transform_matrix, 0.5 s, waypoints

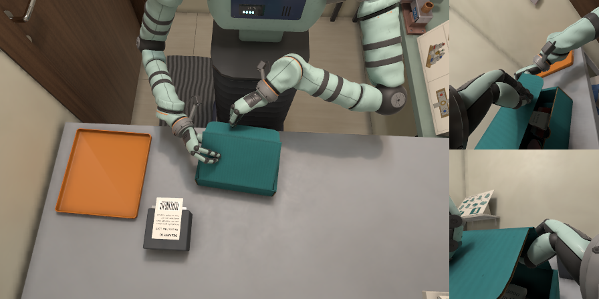R 439 -113 990, 35 86 -38, 83 -10 54, 5, tips 11 20 104, 17 35 103, 4 39 105. L 336 -72 1008, 26 -32 -91, -57 71 -42, 0, tips 11 -39 103, 19 -40 105, 3 -41 105. Base. Camera 695 -65 1779, -33 -3 -94, -6 100 -1
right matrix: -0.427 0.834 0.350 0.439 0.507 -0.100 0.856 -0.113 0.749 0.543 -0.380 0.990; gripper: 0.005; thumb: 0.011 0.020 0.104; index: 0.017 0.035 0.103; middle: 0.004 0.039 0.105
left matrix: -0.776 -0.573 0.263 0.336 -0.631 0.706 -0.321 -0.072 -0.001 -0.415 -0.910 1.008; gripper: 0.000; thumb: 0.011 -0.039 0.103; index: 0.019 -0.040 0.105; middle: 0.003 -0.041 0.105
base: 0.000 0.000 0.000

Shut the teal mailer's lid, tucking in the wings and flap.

right matrix: -0.425 0.834 0.352 0.435 0.514 -0.097 0.852 -0.114 0.745 0.543 -0.388 0.982; gripper: 0.000; thumb: 0.023 0.055 0.088; index: 0.015 0.025 0.097; middle: 0.007 0.018 0.087
left matrix: -0.777 -0.536 0.332 0.352 -0.630 0.661 -0.407 -0.071 -0.001 -0.525 -0.851 0.972; thumb: 0.013 -0.040 0.102; index: 0.018 -0.038 0.104; middle: 0.003 -0.040 0.104
base: 0.000 -0.001 0.001
